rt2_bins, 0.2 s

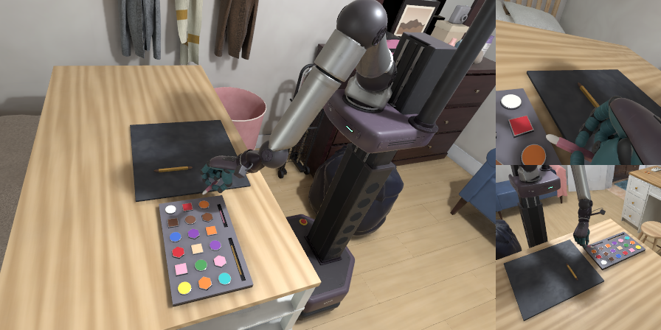R 593 86 947, 28 0 -96, 60 -78 18, 0, tips 17 35 106, 19 55 108, 7 45 64, -10 42 58, -22 41 53. Base. Camera 787 699 1591, -34 -69 -64, -93 33 14

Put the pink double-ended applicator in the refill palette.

0 127 140 128 120 126 155 254 128 128 128 128 128 128 128 128 128 128 128 128 128 128 128 128 128 128
